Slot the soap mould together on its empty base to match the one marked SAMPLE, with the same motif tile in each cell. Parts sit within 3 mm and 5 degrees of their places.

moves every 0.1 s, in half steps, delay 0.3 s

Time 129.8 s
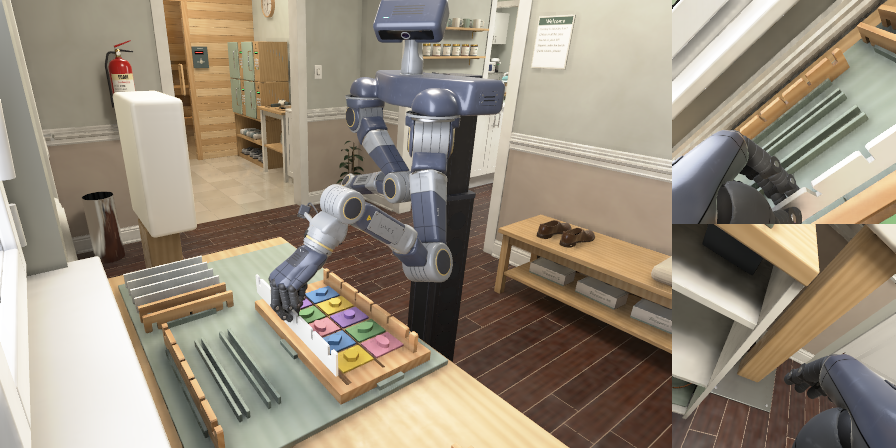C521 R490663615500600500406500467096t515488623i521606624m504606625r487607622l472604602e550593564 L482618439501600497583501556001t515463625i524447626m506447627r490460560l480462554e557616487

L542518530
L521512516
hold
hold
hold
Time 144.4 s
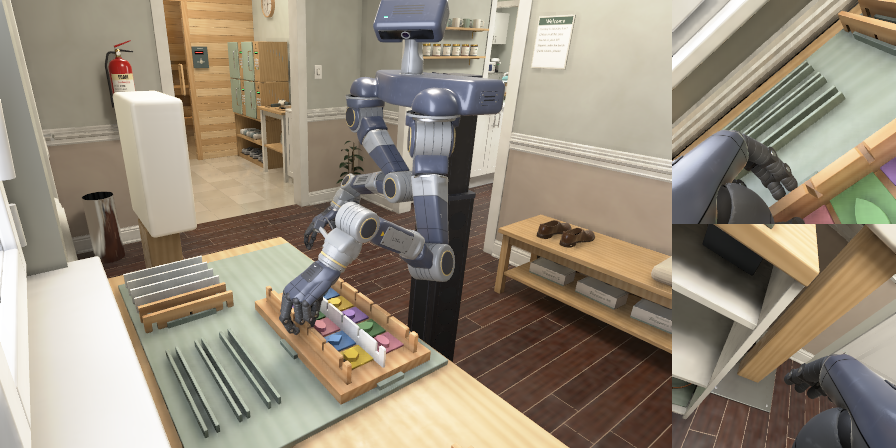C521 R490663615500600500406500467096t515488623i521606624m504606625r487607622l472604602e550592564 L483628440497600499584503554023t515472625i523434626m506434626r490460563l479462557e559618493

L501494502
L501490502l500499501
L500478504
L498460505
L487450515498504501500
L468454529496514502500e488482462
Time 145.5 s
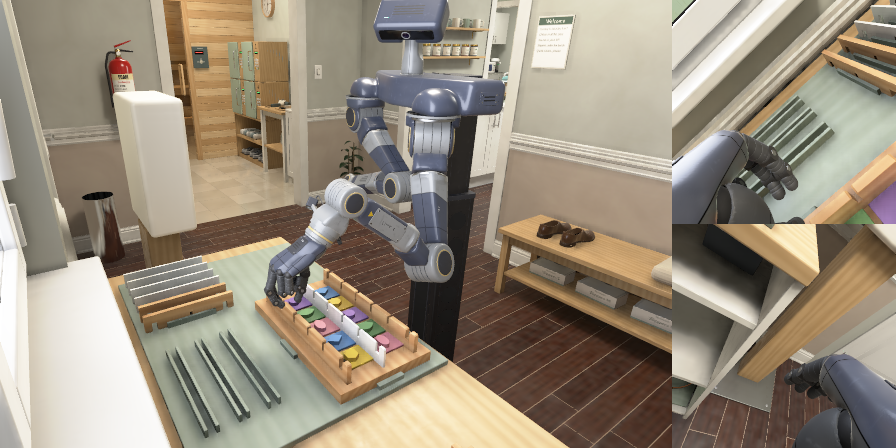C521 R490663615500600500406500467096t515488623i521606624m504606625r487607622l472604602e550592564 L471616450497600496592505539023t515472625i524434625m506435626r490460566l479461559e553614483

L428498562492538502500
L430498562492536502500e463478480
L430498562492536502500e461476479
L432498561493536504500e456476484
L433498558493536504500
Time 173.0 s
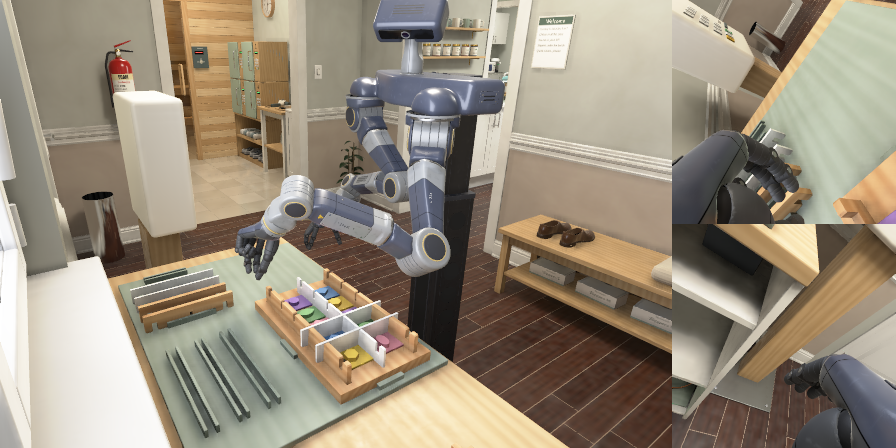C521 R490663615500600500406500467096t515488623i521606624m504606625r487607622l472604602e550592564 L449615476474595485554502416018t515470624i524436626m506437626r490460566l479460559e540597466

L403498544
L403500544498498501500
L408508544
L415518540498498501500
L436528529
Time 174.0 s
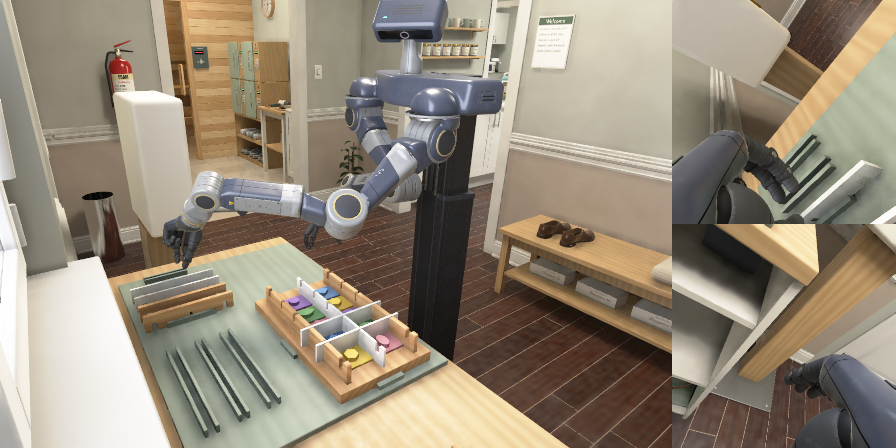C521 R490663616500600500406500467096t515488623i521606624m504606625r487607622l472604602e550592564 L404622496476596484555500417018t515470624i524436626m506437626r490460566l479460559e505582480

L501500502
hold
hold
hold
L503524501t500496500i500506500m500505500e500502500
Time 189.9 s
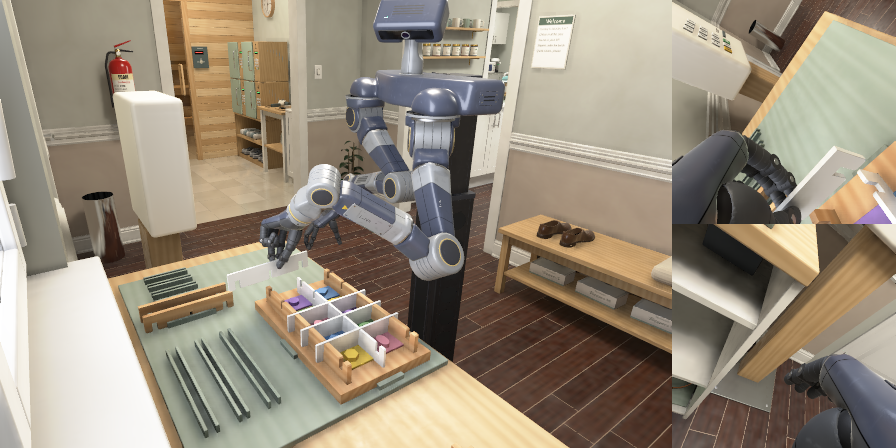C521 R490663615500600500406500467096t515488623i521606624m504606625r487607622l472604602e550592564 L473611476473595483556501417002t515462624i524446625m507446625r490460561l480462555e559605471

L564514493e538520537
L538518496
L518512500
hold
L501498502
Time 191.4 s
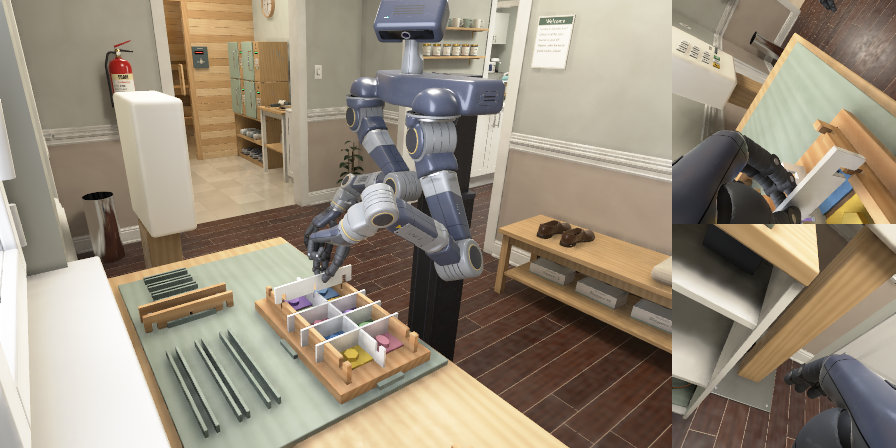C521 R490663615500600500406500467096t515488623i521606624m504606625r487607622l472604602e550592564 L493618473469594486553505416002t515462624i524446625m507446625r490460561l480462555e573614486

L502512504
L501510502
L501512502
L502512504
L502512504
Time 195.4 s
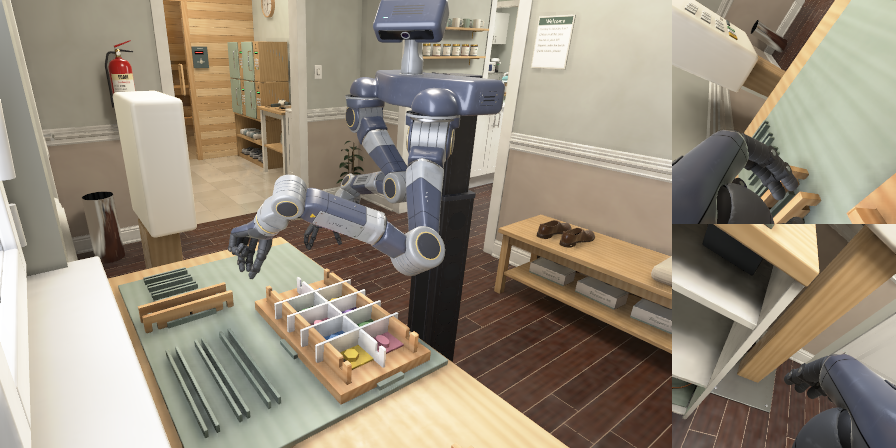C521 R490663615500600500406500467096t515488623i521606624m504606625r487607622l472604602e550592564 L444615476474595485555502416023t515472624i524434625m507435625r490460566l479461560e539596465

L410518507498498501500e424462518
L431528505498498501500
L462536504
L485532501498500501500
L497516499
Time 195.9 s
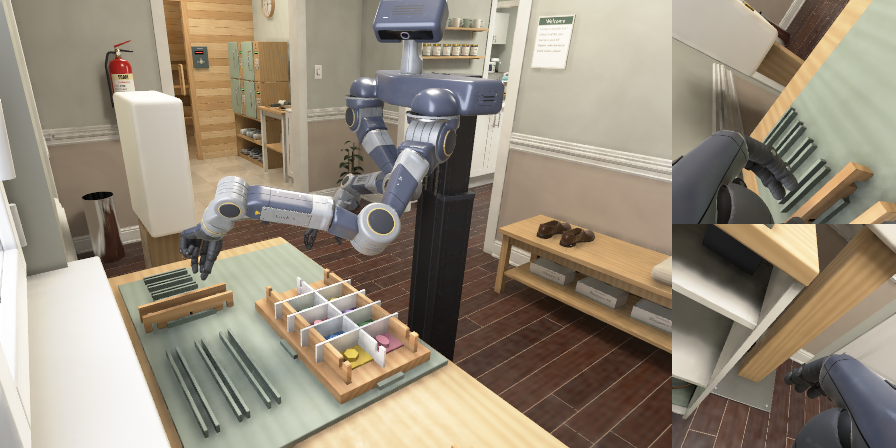C521 R490663615500600500406500467096t515488623i521606624m504606625r487607622l472604602e550592564 L419619477475596484555501417023t515472624i524434625m507435625r490460566l479461560e518585468

hold
hold
hold
L501526502t500496500i500505500m499505500
L501550502500498500500
L501542502i500505500m500505500
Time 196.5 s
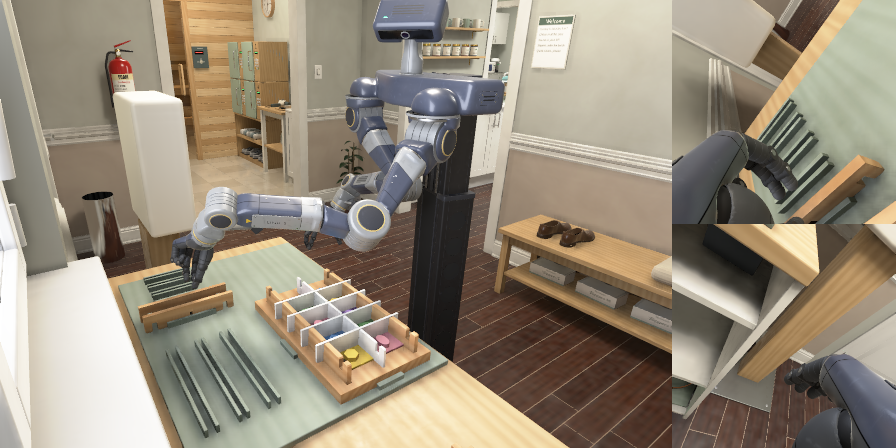C521 R490663615500600500406500467096t515488623i521606624m504606625r487607622l472604602e550592564 L417623477475595484555500417023t515472624i524434625m507435625r490460566l479461560e516585470

L501520502t500497501i500505500m500505500
L501508502t500497501i500505500m500505500
Lt500496500i500506500m500505500
L503500501t500494500i500506500m500506500
Lt500497499i500501499m500501499
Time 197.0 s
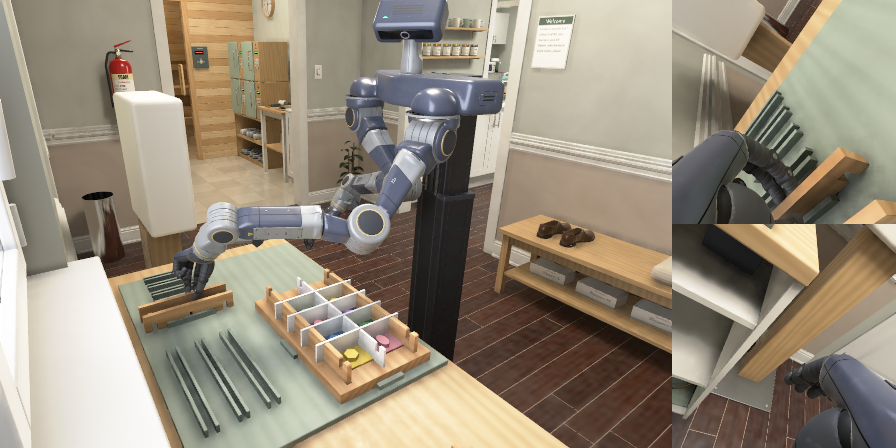C521 R490663615500600500406500467096t515488623i521606624m504606625r487607622l472604602e550592564 L416632477475596484556500417011t515468625i524441626m506442626r490460566l479461560e516589472

Lt501492497i499502498m500502498r500500499l500500499
Lt501490497i499503498m500502498r500500497l501500497
Lm500504498
Lt501492498i499505499r500500497
Lr500500497l500500498
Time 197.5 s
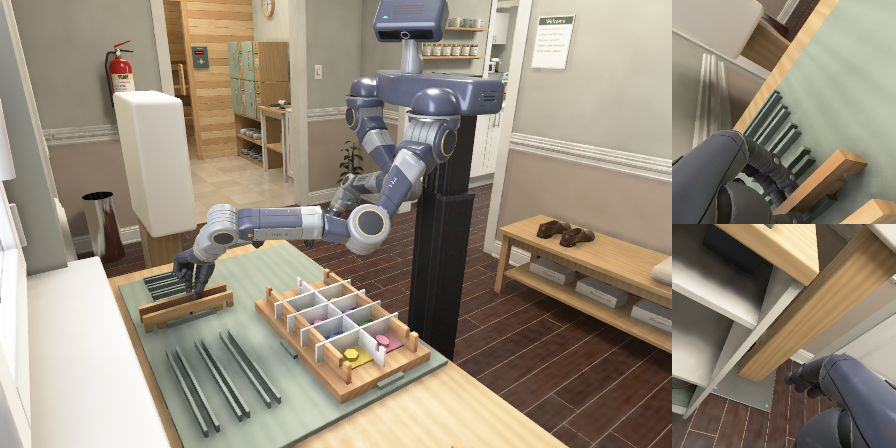C521 R490663615500600500406500467096t515488623i521606624m504606625r487607622l472604602e550592564 L416632477475596484556500417007t515465624i524444625m506444625r490460565l479461559e516589472

L501498502
Lr500500498l501501499
Li499504499
hold
Ll501501499
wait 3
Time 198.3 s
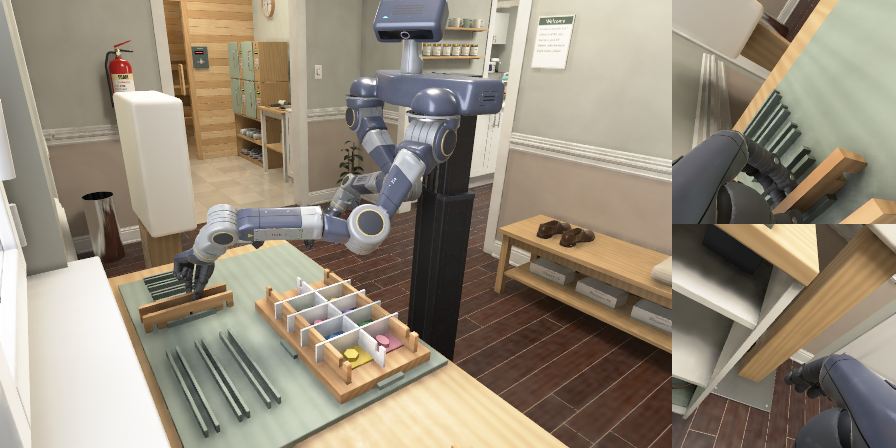C521 R490663615500600500406500467096t515488623i521606624m504606625r487607622l472604602e550592564 L416632477475596484556500417006t515465625i524444626m507444625r491460560l480462555e516589472

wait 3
L501486502
L501468502
L503442501
L505422502e496470479
L516424496
L530438489
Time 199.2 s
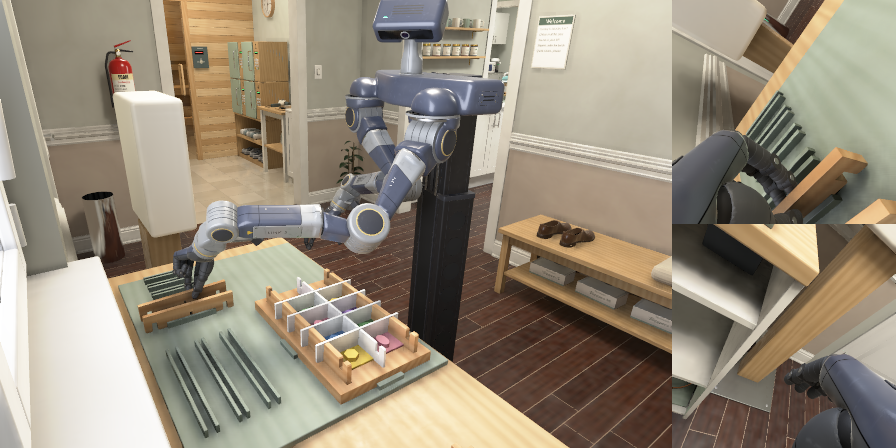C521 R490663615500600500406500467096t515488623i521606624m504606625r487607622l472604602e550592564 L416628477475596484556500417006t515465625i524444626m507444625r491460560l480462554e516587471

L554458478
L575476467
L588488461
L593496458500502500500
L595500457e578526486
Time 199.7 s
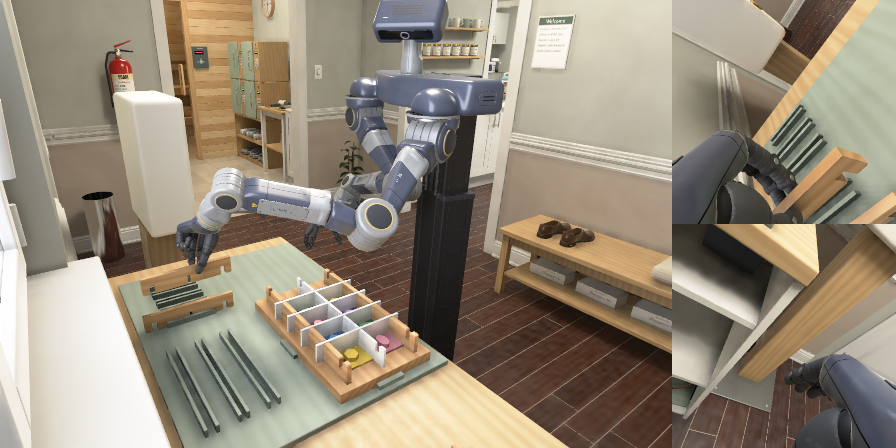C521 R490663615500600500406500467096t515488623i521606624m504606625r487607622l472604602e550592564 L425612473475595483556500417006t515465625i524444626m507444625r491460560l480462554e524585464

L596500459500500500500e577522489
L596500459498500501500
L593500458
L593500458
L595500457
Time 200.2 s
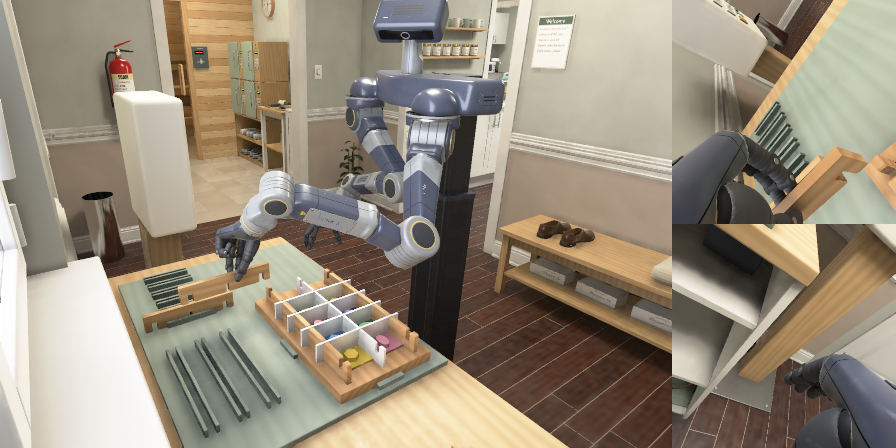C521 R490663615500600500406500467096t515488623i521606624m504606625r487607622l472604602e550593564 L451611460474595483556500417006t515465625i524444626m507444625r491460560l480462554e546593461

L595500457
L595498457e560506508
L595498457500500500500e558504509
L595498457e553504512
L593498458498502501500e548502512
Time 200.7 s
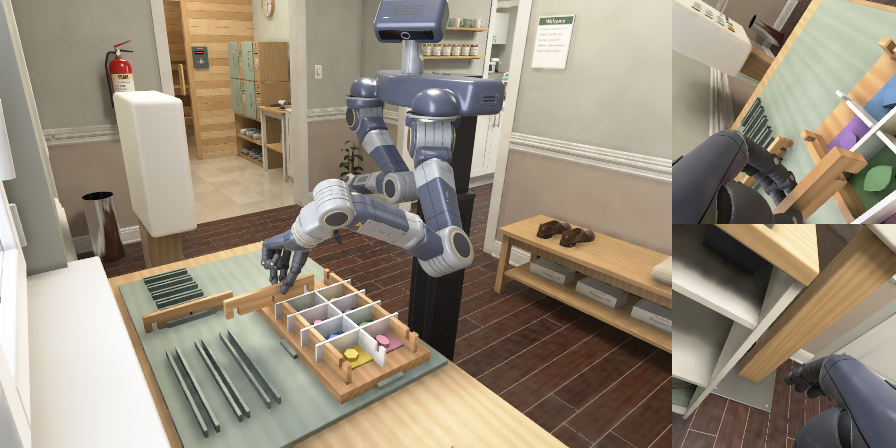C521 R490663615500600500406500467096t515488623i521606624m504606625r487607622l472604602e550593564 L477611448473595483556500417006t515465625i524444626m507444625r491460560l480462554e563597463

L593500458e546498511
L593500458e543494510
L593500458e541492506
L590502460e538490505
L582504463
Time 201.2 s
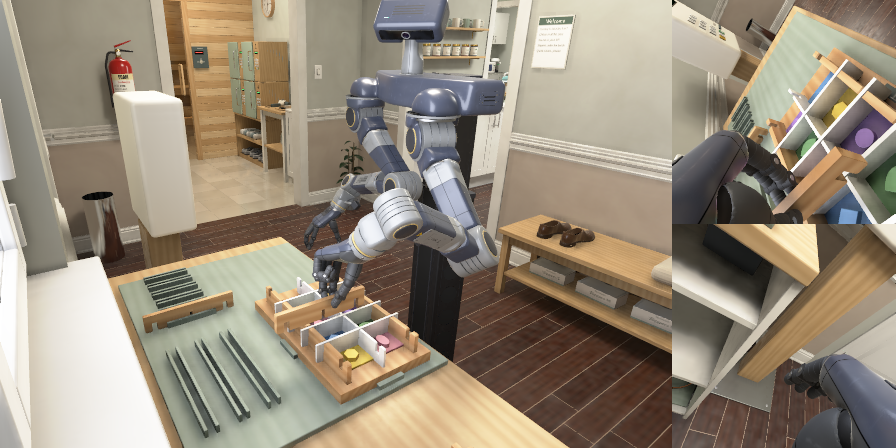C521 R490663615500600500406500467096t515488623i521606624m504606625r487607622l472604602e550592564 L503611435472594482555500417006t515465625i524444626m507444625r491460560l480462554e577598467

L559510475
L536516487
L516510496
L504502500
hold
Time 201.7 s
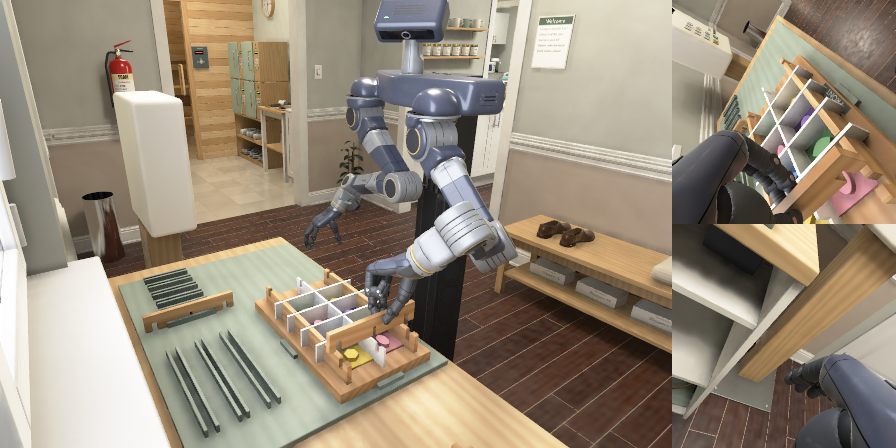C521 R490663615500600500406500467096t515488623i521606624m504606625r487607622l472604602e550593564 L524613425472594482555501417006t515465625i524444626m507444625r491460560l480462554e584596469

hold
hold
L500498504498500501500
L500500504
L498506505
L498510505
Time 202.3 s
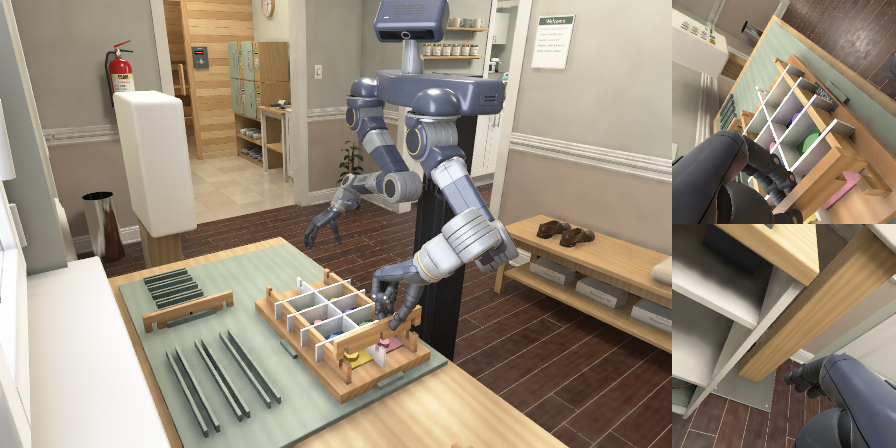C521 R490663615500600500406500467096t515488623i521606624m504606625r487607622l472604602e549593564 L525614425473594482555500417006t515465625i524444626m507444625r491460560l480462554e584596469

L500512504
L502514504
L501516502
L501516502500502500500
L501514502
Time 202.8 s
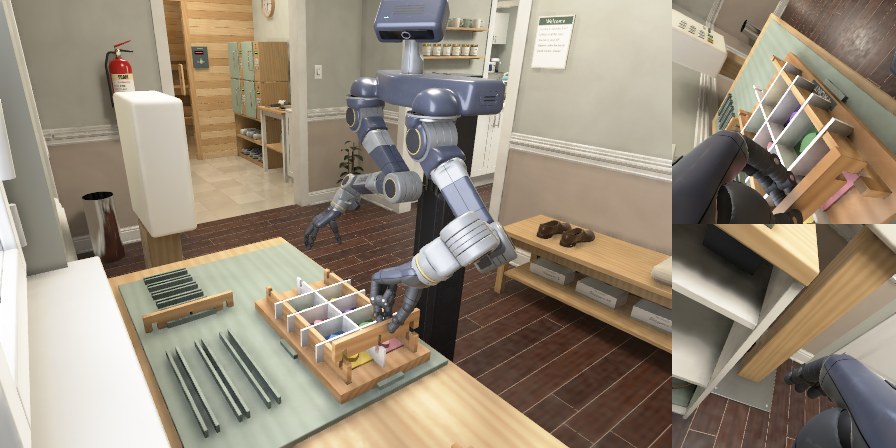C521 R490663615500600500406500467096t515488623i521606624m504606625r487607622l472604602e550593564 L525617425472594482555500417006t515465625i524444626m507444625r491460560l480462554e584598470

L501512502
L502510504
L502510504
L501512502
L501512502
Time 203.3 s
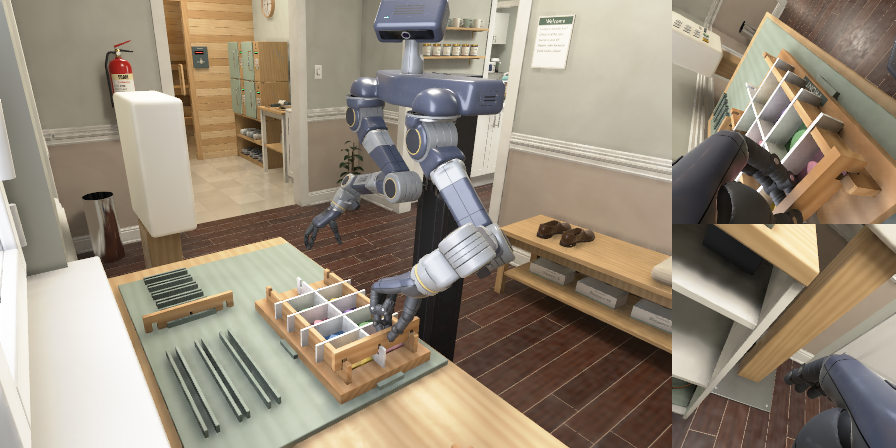C521 R490663615500600500406500467096t515488623i521606624m504606625r487607622l472604602e550593564 L525622425472594482554500416006t515465625i524444626m507444625r491460560l480462554e584599471

L502512504
L502510504
L501508502
L501506502
hold
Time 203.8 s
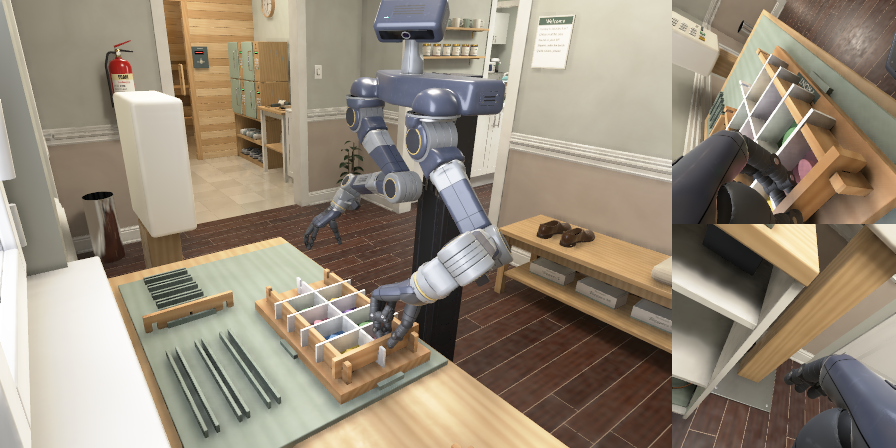C521 R490663615500600500406500467096t515488623i521606624m504606625r487607622l472604602e550593564 L525626425472594482554500416006t515465625i524444626m507444625r491460560l480462554e583601473

hold
Lt501494498i499503499m500503498l499500500
Lt500498500i500501500m500501500l499500500
Lt500501500i500499500m500499500l501500500
Lt500502500i500498500m500498500l501500500
Lt500503500i500496500m500496500
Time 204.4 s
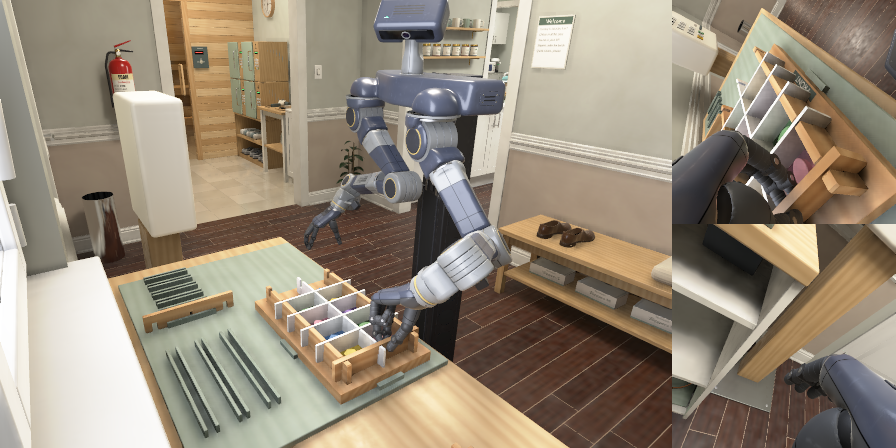C521 R490663615500600500406500467096t515488623i521606624m504606625r487607622l472604602e550593564 L525627425472594482554500416006t515465625i524444626m507444625r491460560l479462554e583601473

Lt500504500i500495500m500495500
Lt500506500i500491500m500492500r500500502l500499502
Lt500504500i500494500r500499504l500500503
hold
Li500499499m499499500r499499503
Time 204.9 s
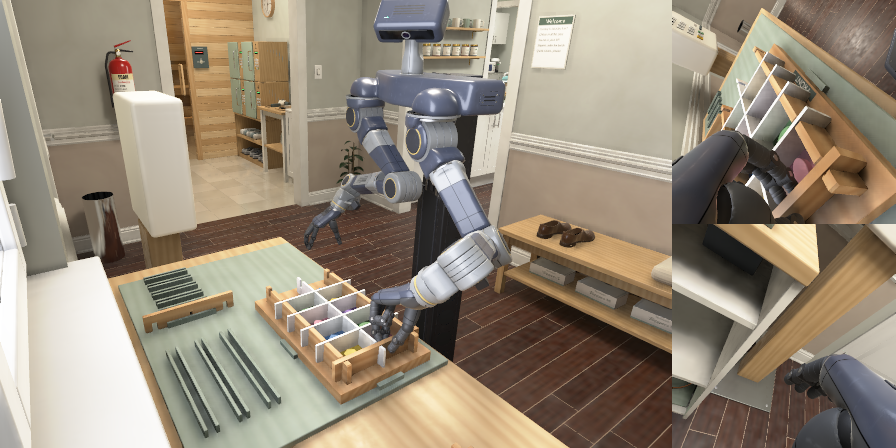C521 R490663615500600500406500467096t515488623i521606624m504606625r487607622l472604602e550593564 L525627425472594482554500416018t515470625i524438626m507438625r491460560l479462555e583601473

Lr499500502l500499501
Lr499500502
Ll500499501
Lr500500501l500500501
Li500501500l500500501
L501494502
L501486502
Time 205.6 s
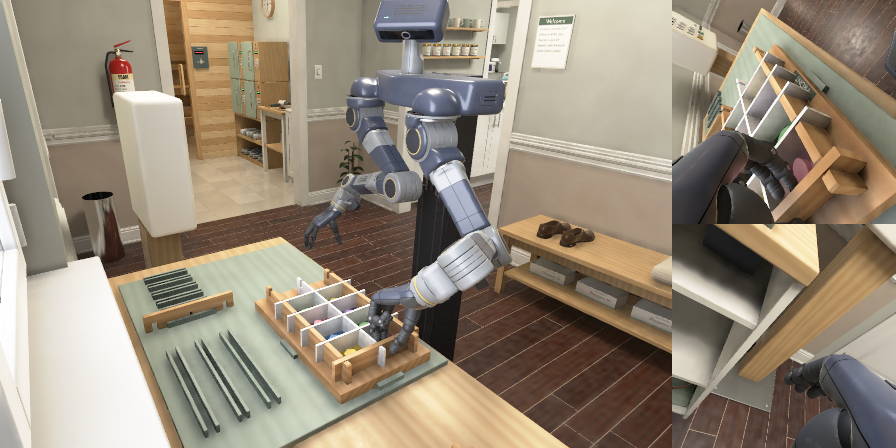C521 R490663615500600500406500467096t515488623i521606624m504606625r487607622l472604602e550593564 L525627425472594482554500416024t515473625i524434625m506434625r490459566l479461559e583601473

L498470505
L493456508e504486487
L475454512
L456462520
L431476532
L414488538
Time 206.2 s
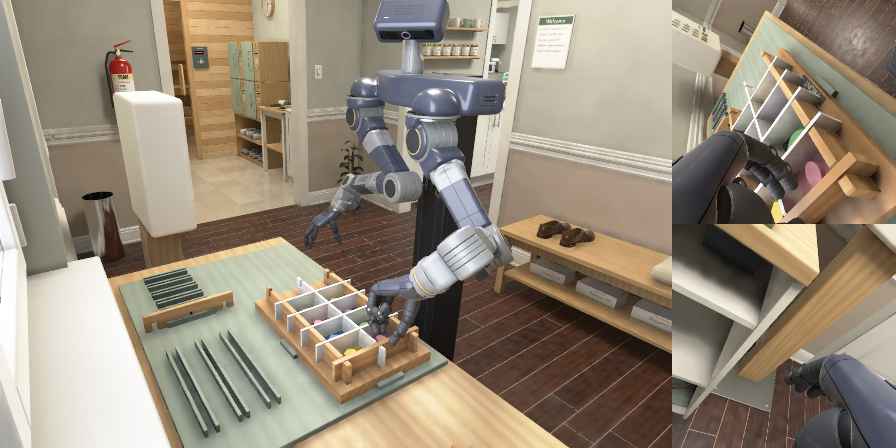C521 R490663615500600500406500467096t515488623i521606624m504606625r487607622l472604602e550593564 L523620426472594482555500416024t515473625i524435625m506434625r490460566l479461559e583598470

L407496542502498499500
L405498543e461500488
L407498542
L409498541
L407498542500500500500
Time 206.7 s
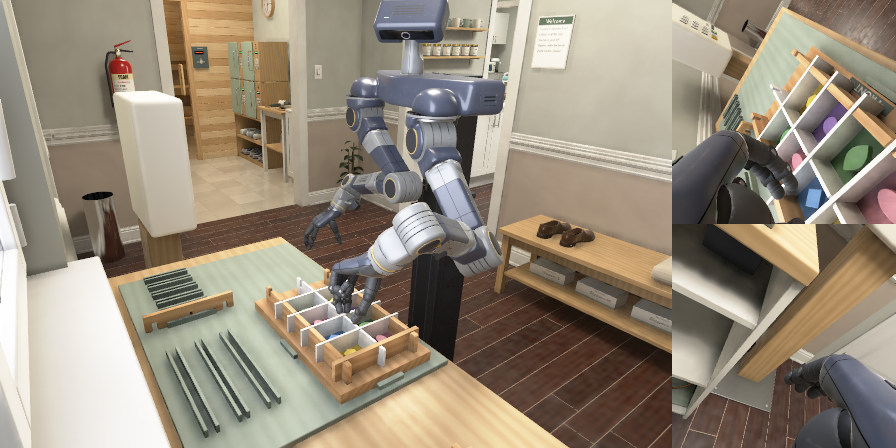C521 R490663615500600500406500467096t515488623i521606624m504606625r487607622l472604602e549593564 L501615435473595483555500417024t515473625i524435625m506434625r490460566l479461559e573599467

L407498542
L407498542
L407496542
L407496542500500500500e439478486
L406498540
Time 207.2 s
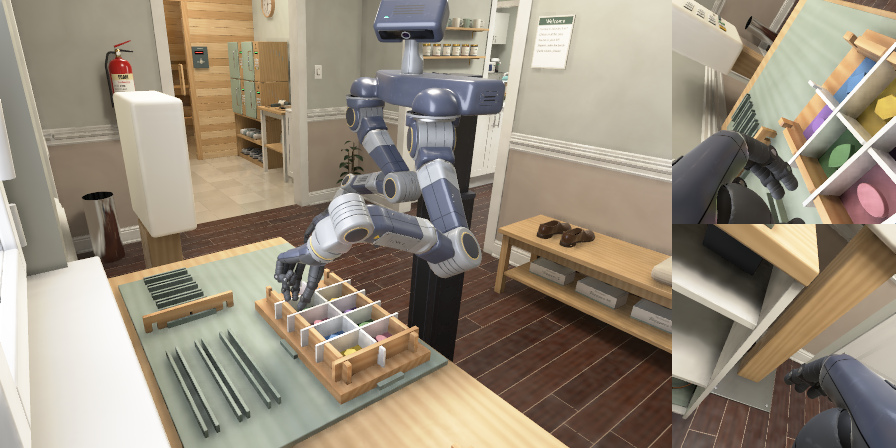C521 R490663615500600500406500467096t515488623i521606624m504606625r487607622l472604602e550592564 L475615446474595483555500416024t515473625i524435625m506434625r490460566l479461559e558597463

L406498540
L407498542
L409500541500498500500
L409502541
L414510538
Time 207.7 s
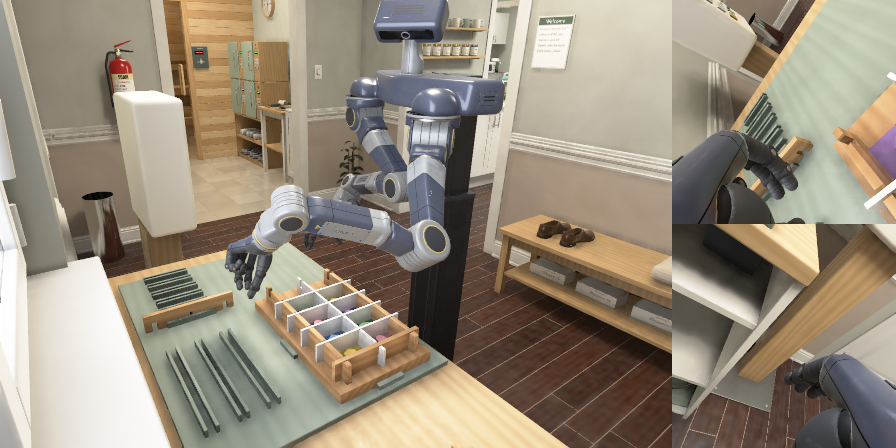C521 R490663615500600500406500467096t515488623i521606624m504606625r487607622l472604602e550592564 L448615457475595483555500416024t515473625i524435625m506434625r490460566l479461559e539591461

L427520532
L453530521
L477534512501500502500e483498511
L493522504
hold
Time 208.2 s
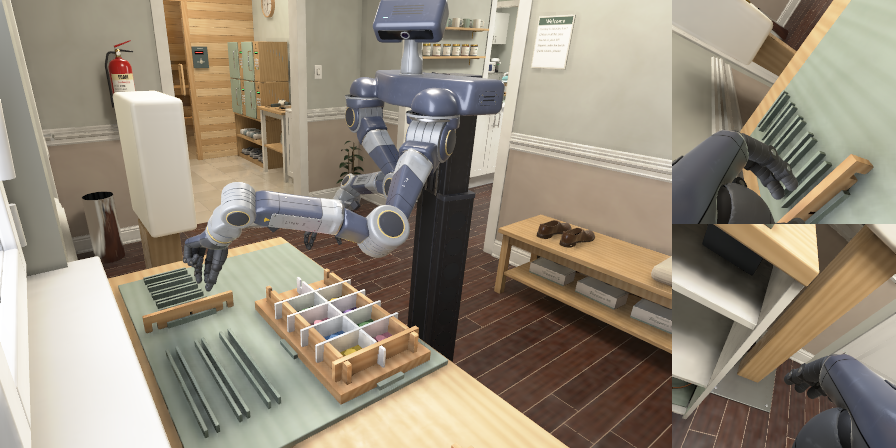C521 R490663615500600500406500467096t515488623i521606624m504606625r487607622l472604602e550592564 L425619467476596483556500417024t515473625i524435625m506434625r490459566l479461559e521586466

hold
hold
hold
L501526502t500494499i500503500m500504500
L501550502i500504500m500505500
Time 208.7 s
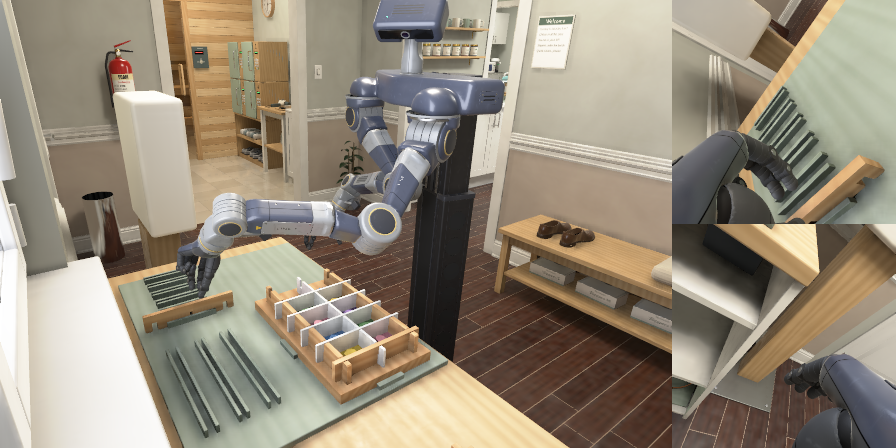C521 R490663615500600500406500467096t515488623i521606624m504606625r487607622l472604602e550592564 L423623468475596484556500417024t515473625i524435625m506434625r490460566l479461559e521586467

L501542502t500494500i500504500m500505500
L501520502t500496500i500504500m500505500
L502508504t500497500i500504500m500505500
Lt500496500i500505500m500505500
L501500502t500496500i500505500m500505500
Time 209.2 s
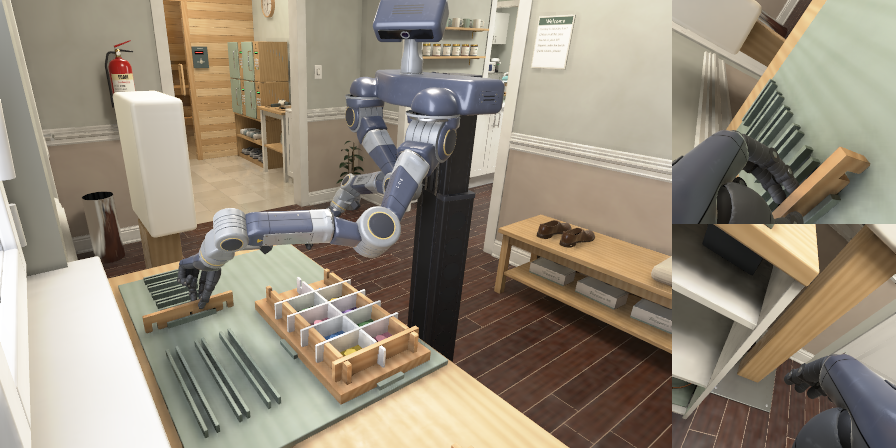C521 R490663615500600500406500467096t515488623i521606624m504606625r487607622l472604602e550592564 L423632468475596484556500417012t515466624i524439625m506440625r490460566l479461559e521589469

Lt500501500i499505500m500500499
Lt501496498i499501499m500502498
Lt501491497i499502499m500504498r500500497l501499498
hold
Lr500500497l501499497
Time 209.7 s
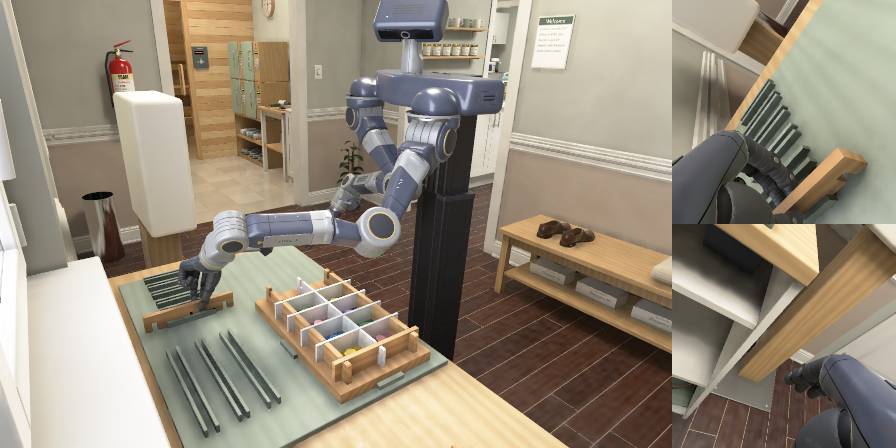C521 R490663615500600500406500467096t515488623i521606624m504606625r487607622l472604602e550592564 L423632468475596484556500417008t515466625i524444626m506443625r490460566l479461559e521589469

Lt500493498i499503499r500500497
Ll500500498
Lr500500498l501501499
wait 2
Ll501501499
hold
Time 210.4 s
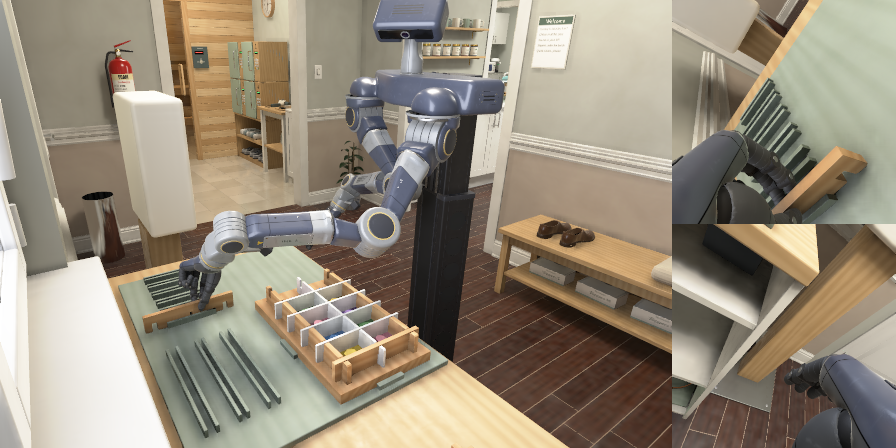C521 R490663615500600500406500467096t515488623i521606624m504606625r487607622l472604602e550592564 L423632468475596484556500417006t515464624i523443626m506443626r490460561l480462555e521589469

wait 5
L503482501
L503462501
L502438504
L506420504498500501500
L520424508e512482479
L538440514e527494478
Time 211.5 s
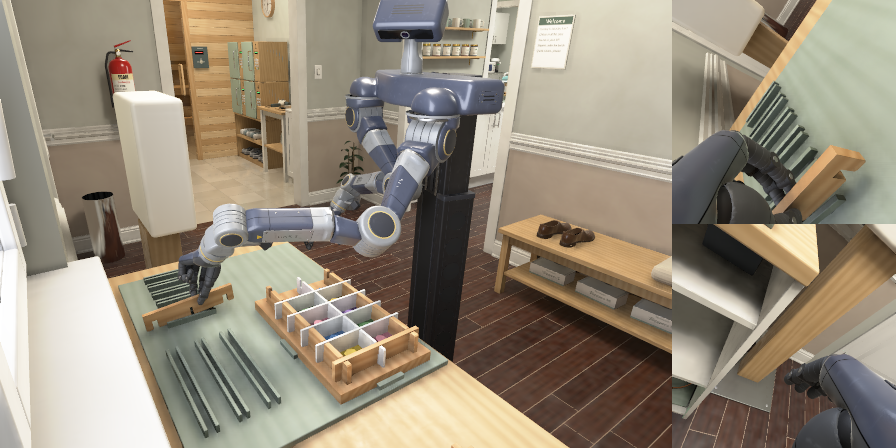C521 R490663615500600500406500467096t515488623i521606624m504606625r487607622l472604602e550592564 L423625468475596484556500417006t515464624i523443626m506443626r490460560l480462554e521587467

L563462520
L584480525499500503500
L597492530
L600496531
L601500532500502500500e575540512
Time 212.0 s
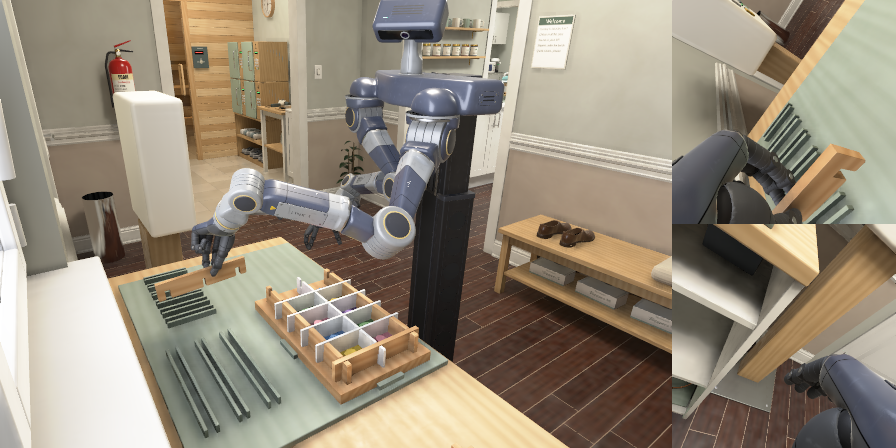C521 R490663615500600500406500467096t515488623i521606624m504606625r487607622l472604602e550592564 L436611471474595483556500417006t515464624i523443626m506443626r490460560l480462554e532589463

L601500532e576540518
L601500532499500498500e572542529
L600502531497500499500e570540537
L597504530e567540545
L590506529e559538551
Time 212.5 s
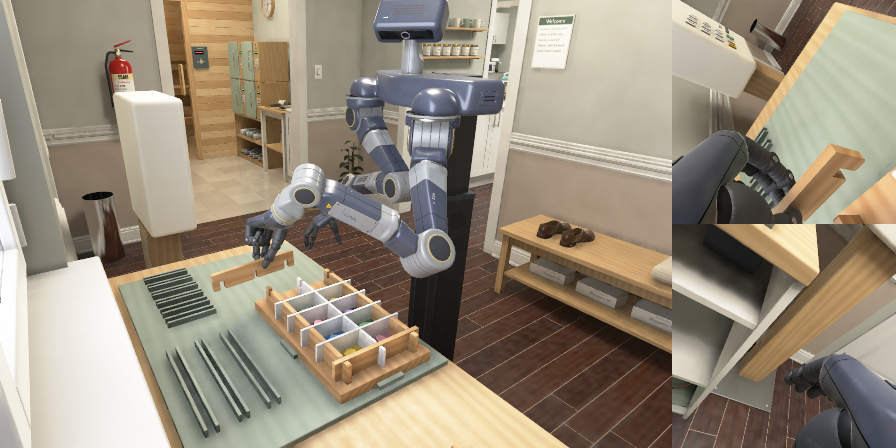C521 R490663615500600500406500467096t515488623i521606624m504606625r487607622l472604602e550592564 L464611479473594482556500417006t515464624i523443626m506443626r490460560l480462554e554602468

L567512522e545532549
L540518513500502500500e529524539
L519514506
hold
hold
